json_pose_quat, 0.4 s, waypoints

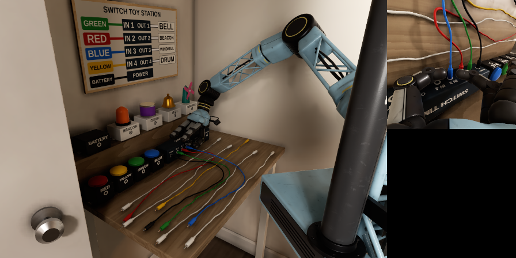R 697 326 44, -37 38 -85, -59 61 53, 18, tips 0 -22 158, 30 123 158, 0 19 160, -30 125 157. Base. Camera -346 504 528, 92 -17 -35, -18 -98 0
{"arm": {"position": [0.697, 0.326, 0.044], "rotation": [0.102, 0.361, -0.891, -0.256], "gripper": 0.018, "thumb": [0.000, -0.022, 0.158], "index": [0.030, 0.123, 0.158], "middle": [0.000, 0.019, 0.160], "ring": [-0.030, 0.125, 0.157]}, "base": [0.000, 0.000, 0.000]}

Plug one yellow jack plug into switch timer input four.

{"arm": {"position": [0.676, 0.274, 0.091], "rotation": [0.055, 0.243, -0.942, -0.225], "gripper": 0.019, "thumb": [0.000, -0.023, 0.158], "index": [0.030, 0.124, 0.157], "middle": [0.000, 0.020, 0.160], "ring": [-0.030, 0.124, 0.156]}}
